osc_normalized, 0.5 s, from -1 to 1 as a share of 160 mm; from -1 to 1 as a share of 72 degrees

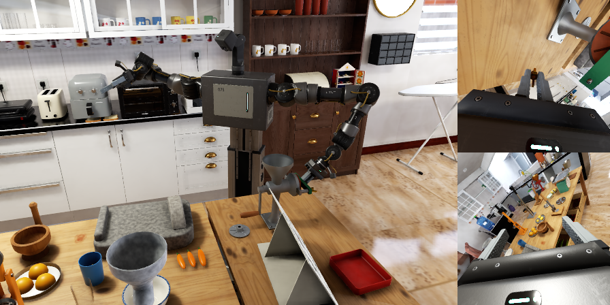R 407 -541 554, 95 -24 -21, -31 -86 -41, 110. L 257 393 113, 31 -62 -72, 55 -50 67, 14. Base. Camera 1742 550 926, -86 -31 -41, -33 94 -1

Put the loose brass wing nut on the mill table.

[0.000, 0.000, 0.000, 0.000, 0.000, 0.000, -1.00, -0.109, -0.011, -0.161, 0.251, 0.099, -0.062, 1.00, 0.000, 0.000, 0.000]
